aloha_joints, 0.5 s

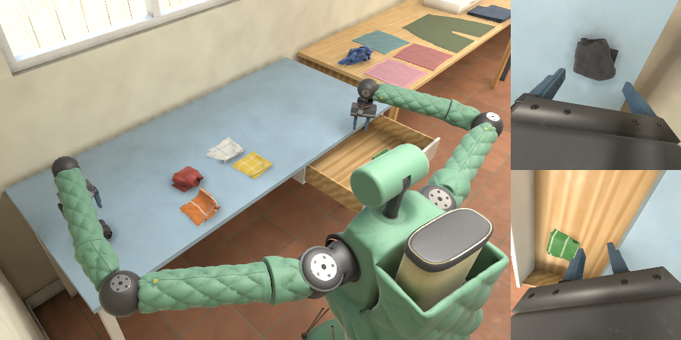R joints 106 75 -98 112 -84 96 -100, 669 -488 897, 0 0 -100, 68 73 0, 41. L joints 114 73 -106 76 95 -98 14, 756 761 941, 0 0 -100, -20 98 -1, 105. Torso joints 459. Base. Camera -439 757 2031, 64 -39 -66, -52 -85 -1
[1.989, 1.269, -1.849, 1.328, 1.663, -1.707, 0.252, 0.96, 1.856, 1.307, -1.706, 1.947, -1.459, 1.668, -1.747, 0.37, 0.459, 0.000, 0.000, 0.000]

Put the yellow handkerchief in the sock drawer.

[1.988, 1.272, -1.850, 1.331, 1.663, -1.705, 0.253, 0.96, 1.828, 1.105, -1.681, 1.910, -1.431, 1.637, -1.837, 0.37, 0.461, 0.000, 0.000, 0.000]
